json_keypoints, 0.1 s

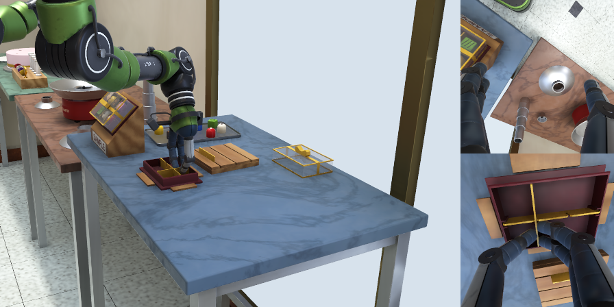R 416 -84 30, 2 9 -100, 17 98 10, 0, tips 0 -9 145, 12 8 146, -12 8 146. L 339 411 203, 0 0 -100, -34 94 0, 126, tips 0 75 145, 12 -74 147, -12 -74 147. Base. Camera -229 -1088 490, 58 74 -34, 79 -61 2
{"right": {"points": [413.8, -95.7, 149.7, 414.0, -94.2, 29.3, 417.3, -74.5, 31.2], "thumb": [0.0, -8.5, 145.0], "index": [11.5, 7.5, 146.2], "middle": [-11.5, 7.7, 146.0]}, "left": {"points": [338.9, 411.0, 323.5, 313.8, 479.7, 203.5, 363.9, 342.5, 203.5], "thumb": [0.0, 75.2, 145.4], "index": [11.5, -74.1, 146.5], "middle": [-11.5, -74.1, 146.5]}, "base": [0.0, 0.0, 0.000]}

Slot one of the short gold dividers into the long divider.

{"right": {"points": [413.7, -95.7, 149.2, 413.6, -96.1, 28.6, 417.5, -72.8, 30.8], "thumb": [0.0, -11.0, 144.9], "index": [11.5, 11.1, 146.1], "middle": [-11.5, 11.3, 146.0]}, "left": {"points": [339.2, 411.0, 323.5, 314.0, 479.6, 203.5, 364.1, 342.4, 203.5]}}
